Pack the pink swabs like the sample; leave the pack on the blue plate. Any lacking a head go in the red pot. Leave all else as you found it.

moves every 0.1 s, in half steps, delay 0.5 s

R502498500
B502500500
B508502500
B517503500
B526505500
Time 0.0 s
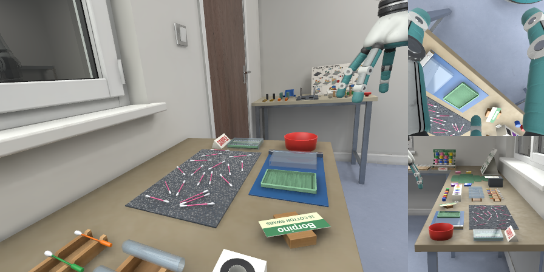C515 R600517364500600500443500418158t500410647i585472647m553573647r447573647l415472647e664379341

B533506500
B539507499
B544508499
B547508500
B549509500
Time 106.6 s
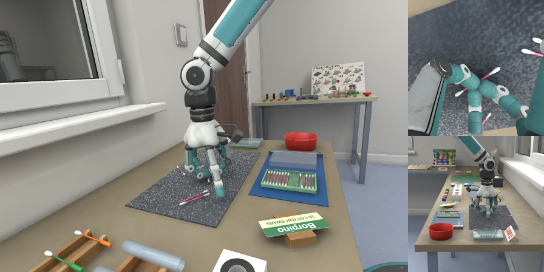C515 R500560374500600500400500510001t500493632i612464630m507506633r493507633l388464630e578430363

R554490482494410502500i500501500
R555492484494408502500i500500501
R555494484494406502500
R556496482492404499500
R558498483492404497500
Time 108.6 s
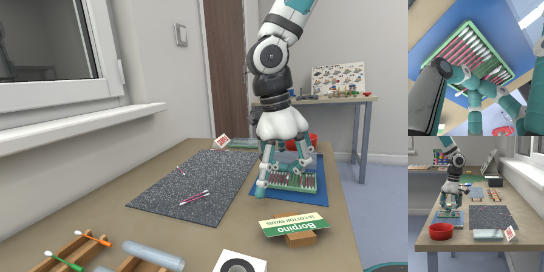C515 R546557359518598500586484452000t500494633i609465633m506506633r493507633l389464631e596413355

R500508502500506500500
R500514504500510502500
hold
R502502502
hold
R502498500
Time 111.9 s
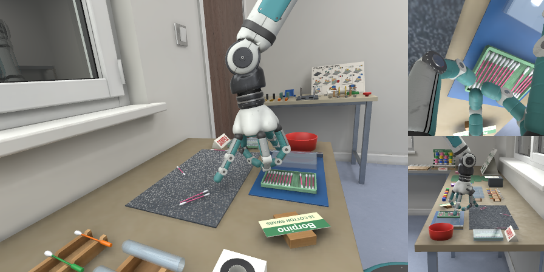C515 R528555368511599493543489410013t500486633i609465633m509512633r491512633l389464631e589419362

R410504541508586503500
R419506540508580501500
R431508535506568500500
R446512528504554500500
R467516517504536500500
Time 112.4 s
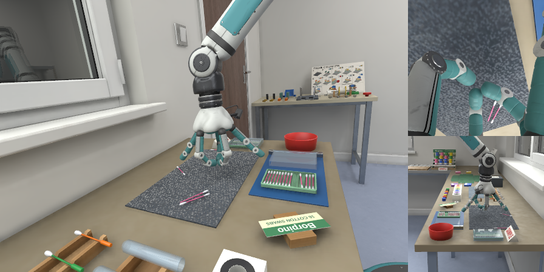C515 R501555380501600494459495409013t500486633i609465633m509512633r491512633l389464631e578432367

R481518511502522500500
R492510503
R498502502
hold
hold
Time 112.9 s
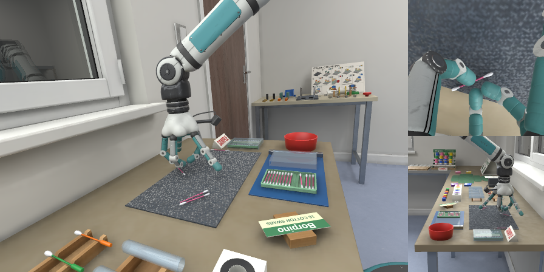C515 R482558389500600499413500451013t500486633i609465633m509512633r491512633l389464630e569448370

R502510500500504500500
R502518498
R502514498502502500500
hold
Ri505498495
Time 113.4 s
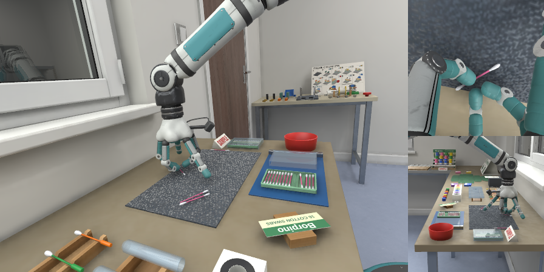C515 R480560390500600500410500457013t500486633i609465633m509512633r491512633l389464630e568450370

Ri506498494
Rt500502500i503498496m499499500r501499500l499499499
Rt500505500i502499498m497496500r503496500
hold
Rt500505500m497496500r503496500l499500499
Rt500505500m497496500r503496500
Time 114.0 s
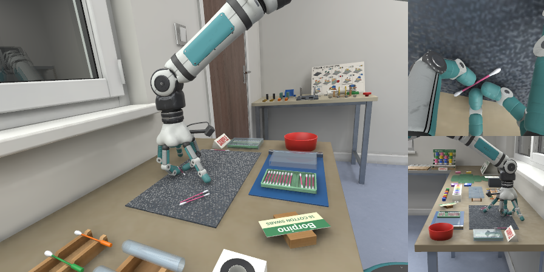C515 R479563390500600501409500459013t500486633i610465632m509512632r491511633l389464630e567452370

Rt500505500m497496500r504496501
Rm496496501r505496502
Rt500500499m498500499r502500499
R504502500i500500499l499500499
R504496500
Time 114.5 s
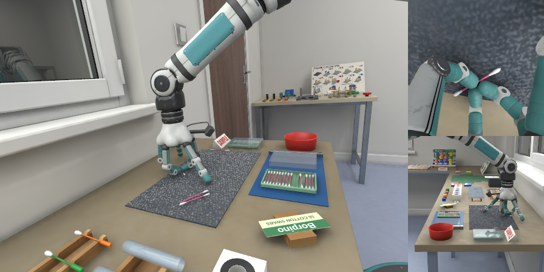C515 R479563390500600501409500459002t500492633i611464631m507508633r493507633l388464630e567452370

R504484500l500500499
R510468497500494502500i502500498
R521458494498484502500t500501500
R537462485498468502500i503499497
R552470478496452502500
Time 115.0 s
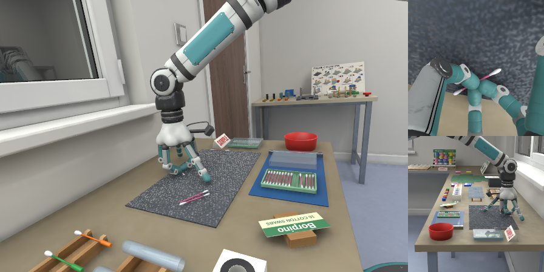C515 R479563390500600501409501459001t500493632i609464632m507507633r494506634l390464632e567452370

R571476468494436502500
R585482463494422502500
R594486457494412500500
R598490456494408498500
R598494456492408497500
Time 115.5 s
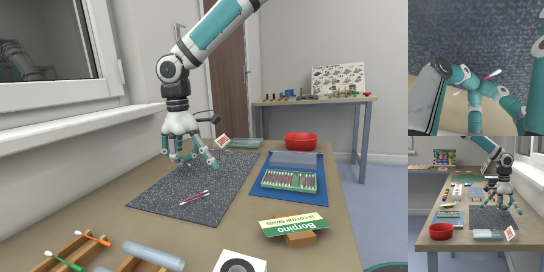C515 R487554387499600499421498439001t500493633i607465634m507507633r493506634l393465635e573439369

R600498456492406495500
R598500456494406494500
R598504456494408494500
R596506456494410494500
R590508459496416494500
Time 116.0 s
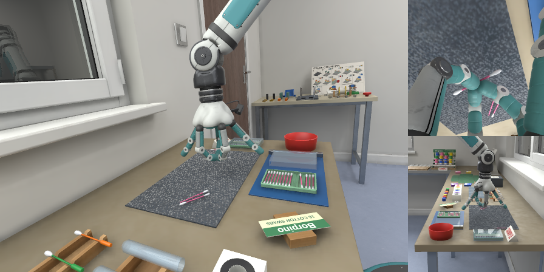C515 R512551375502600493491493401001t500493633i607465634m507507633r493506634l393465635e586422365

R575510464498430494500
R558514473500444494500
R539518483500462496500
R525520490500478498500
R512514495
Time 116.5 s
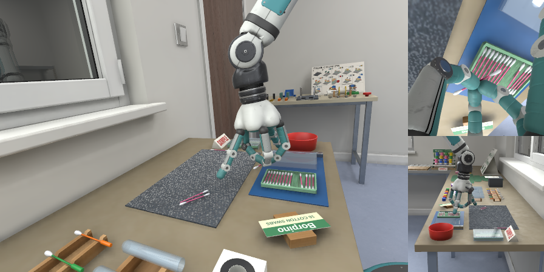C515 R538553363514599495569487429001t500493633i607465634m507507633r493506634l393465635e596413358

hold
R502498500498500500500
hold
R502498502500500500500
hold
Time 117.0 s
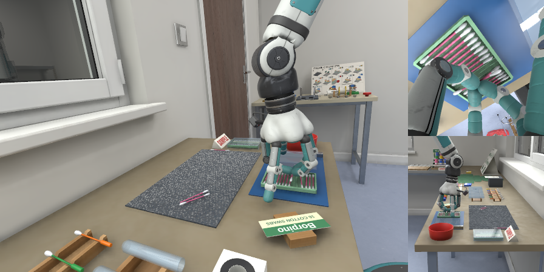C515 R548558358517599501588485454001t500493633i607465634m507507633r493506634l393465635e596413355

hold
R502504500
R502510500502500500500
hold
R504500500500500500500
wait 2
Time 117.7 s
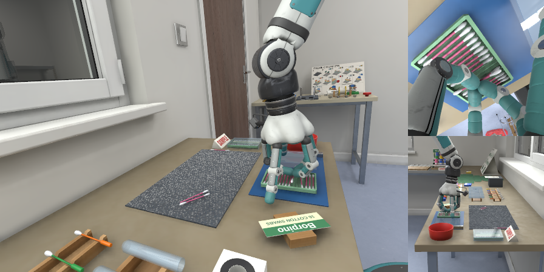C515 R548558358517598500588485455001t500493633i607465634m507507633r493506634l393465635e596413355

Rl496499497
Rt500499500m499501499r501501499l494498494
Rt500495500m501503499r499503499l493498494
Rt500492500m502504499r498505499l496499496
hold
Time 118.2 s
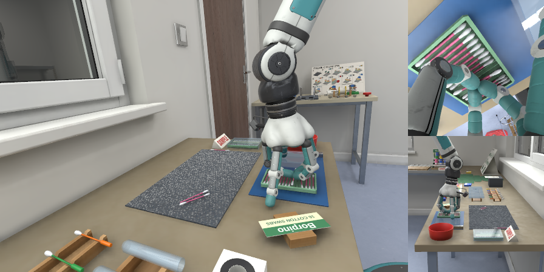C515 R548560358518598501588485455001t500493633i607465634m507507633r493506634l393465635e595414355

Rm501503500l497499497
Rl498499498
R502496500m500501500
R502490500l496499496
R502484500
R502480502
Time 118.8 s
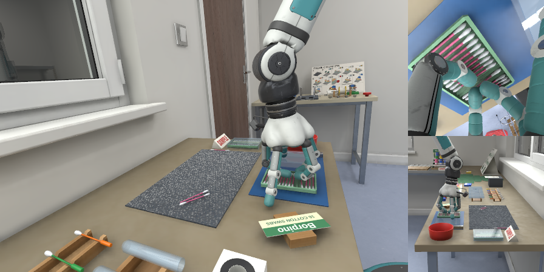C515 R548560358518598501588485455011t500486633i607465634m508511632r492511632l391465633e595414355

R497484512500506500500
R488488523500516502500
R479492542500530504500
R469494564500544504500
R455496585502558506500
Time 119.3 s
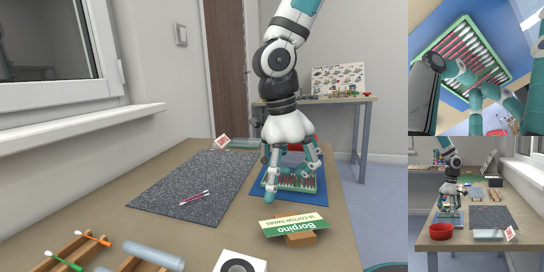C515 R548557359518598501588485455013t500485633i607465634m508512632r491511633l390465632e597412355

R446496600503568508500
R443496608505574508500
R443496610506576506500
R443498610506576506500
R443500608507576507500
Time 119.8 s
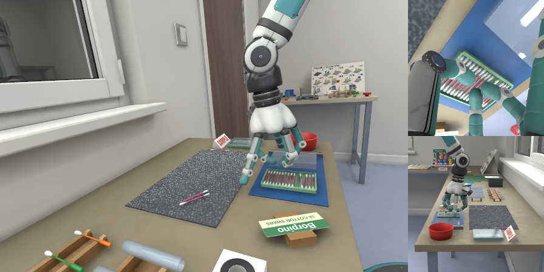C515 R540555373514599496568487428013t500485633i607465634m508512632r491511633l390465632e595414363

R441502606510574505500
R444506602510570505500l496498496
R453510589508562503500
R462512571506550502500
R474518548506534502500l498499498
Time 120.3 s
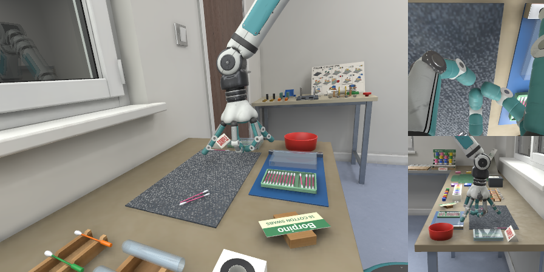C515 R523555403504600494502494400013t500485633i607465634m508512632r491511633l390465632e590423377

R486522529504520502500
R495514512502510500500
hold
hold
Rl501500500
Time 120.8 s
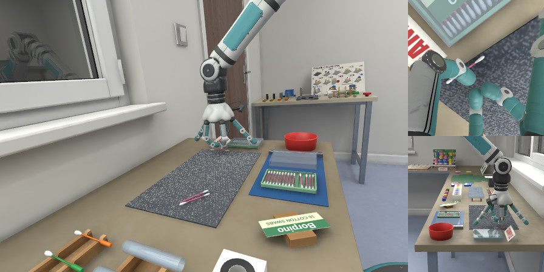C515 R511559425500600499452499412013t500485633i607465634m508512632r491511633l387463629e583435387

R502500500
R502508500500498502500
R502516500
R502512500l499500500
Rl500500501
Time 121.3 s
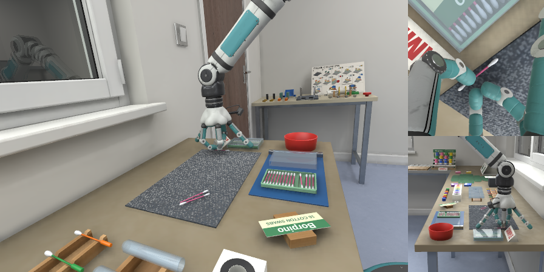C515 R510561426500600500448500415013t500485633i607465634m508512632r491511633l387463629e582437388

Rl500500501
hold
Rt500502500i506498495m499499500r501499500
Rt500505500m497496500r503496500
hold
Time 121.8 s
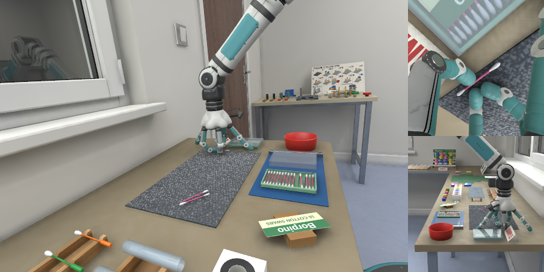C515 R510563426500600500448500414013t500485633i607465634m508512632r491511632l386463628e581438388

Rt500505500m497496500r503496500
Rt500505500m497496500r503496500
Rt500505500m496496501r504496501
Rt500504500m496495502r505495502
R504494500t500500499m498500498r502500498l499500499
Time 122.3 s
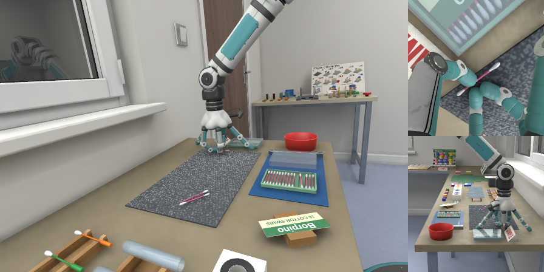C515 R510563426500600500448500414006t500489633i611464631m507509633r493509633l389463630e581438388

R504488500i500500499
R502480500l500501500
R502472500t500503499m497499498r503499498
R502480500i502499498m497498499l499500499
Rt500502500
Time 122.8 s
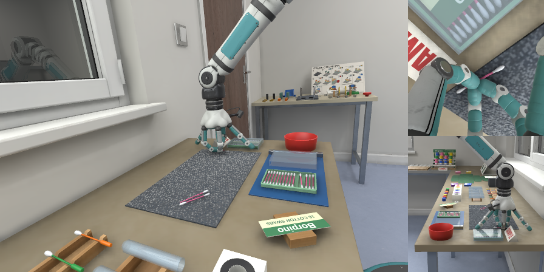C515 R510562426500600500449500414000t500493634i611464631m506505636r494505636l389464631e581438388

Ri503499497
hold
R504496498l498499498
R509488491500494500500
R514480479498484500500
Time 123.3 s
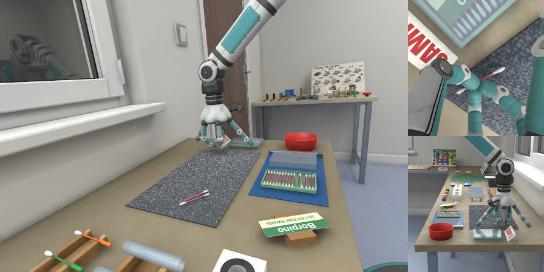C515 R510558426500600500448500414000t500494633i608465633m506507634r493506634l391465633e583435387

R526480456496470500500
R537484437496456500500
R551488416494442500500
R560492400492432497500
R563494393492426495500
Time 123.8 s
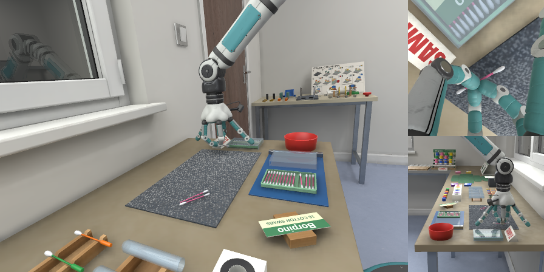C515 R511556424500600499453499412000t500494633i607465634m506507634r493506634l392465633e584433386

R563496389493424493500
R563498389494422494500
R563500389494422494500
R563502391495426492500
R561504395497428492500
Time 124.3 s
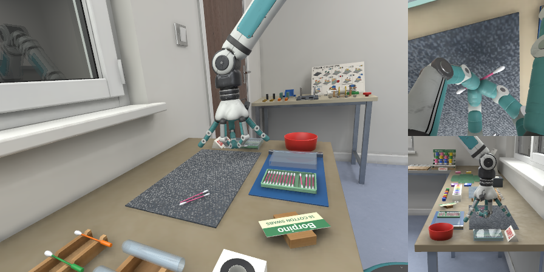C515 R525554400503600495509495401000t500494633i607465634m506507634r493506634l392465633e591421375

R553506410497438492500
R544508427498450494500
R530512450498466496500
R518514471498480498500
R509508489498492498500
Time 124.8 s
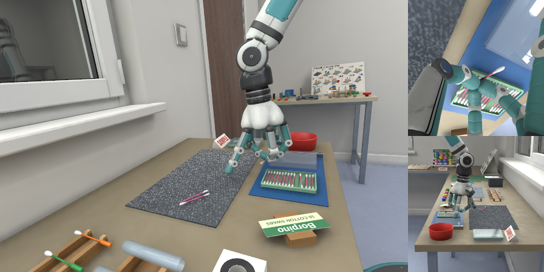C515 R542555369513599497572488432000t500494633i607465634m506507634r493506634l392465633e597413361

hold
R502498500
hold
hold
R502494500
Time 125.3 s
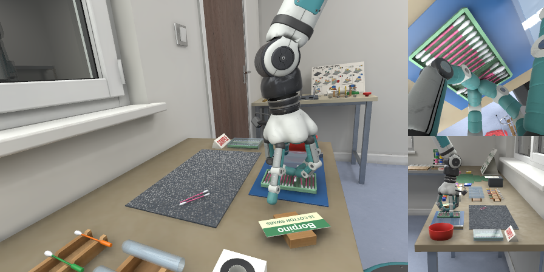C515 R549558357518598501588485456000t500494633i607465634m506507634r493506634l392465633e597413354

R498488502
R481482511500500504500
R460482523500500506500
R429486536497500508500
R404490548497500510500
R393498556497500512500
R398506552497502512500
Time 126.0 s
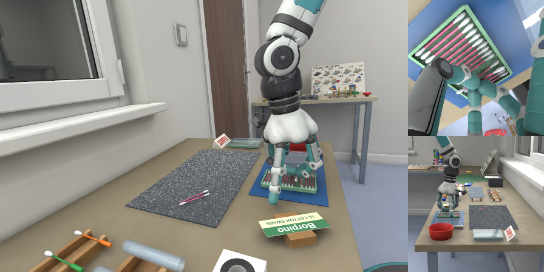C515 R549556357518598501588485455000t500494633i607465634m506507634r493506634l392465633e598412355

R421520540497502510500
R448530528499500508500
R475530514
R494524504
R502514500
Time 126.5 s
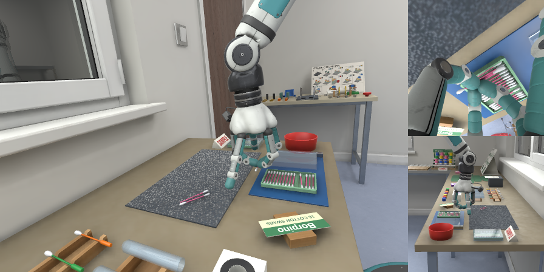C515 R525554369509600498589491456000t500494633i607465634m506507634r493506634l392465633e588420361

hold
hold
hold
Rt500501499i502499498m498499499r502499499l499500499
Rt500501500i501500500m500499500r500499500l499500500
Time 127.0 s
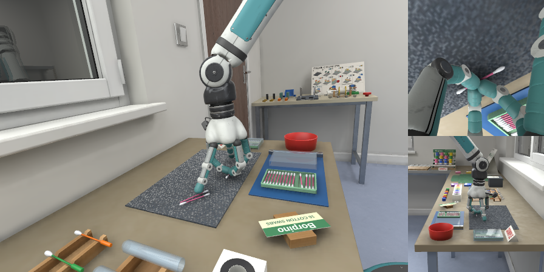C515 R514562374505600497589494455000t500494633i607465634m506507634r493506634l391465633e582427364

Rt500499500m500501500r500501500
Rm501501500r499501500
Rt500497499m501502499r499502499
Rt500494500i503499497m502504499r499504499l497499498
Rt500493500i504498496m502505499r498505499l497499497
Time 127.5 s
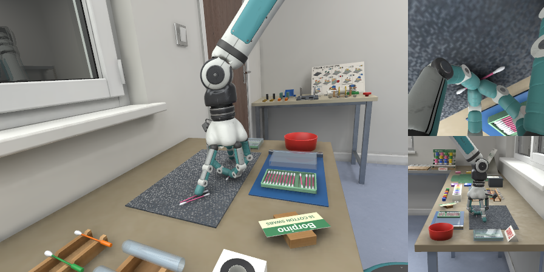C515 R514562374505600498589494455000t500494633i607465635m506507634r493506634l392465634e582427364

Ri505498496m501504499r499504499l497499497
Rl498499498
hold
R502496500t500500499
R502492500
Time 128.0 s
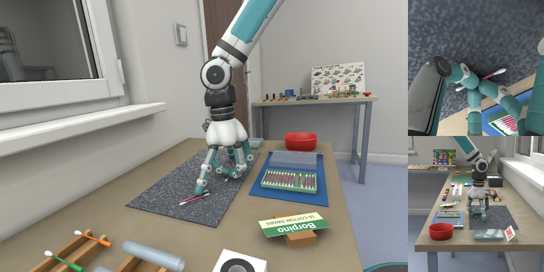C515 R514562374505600498589494455007t500489633i608465633m508509633r492509633l390465632e582427364

R496474498500500502500
R488448495
R477416490502500504500
R467388487504500506500
R465386487504500506500
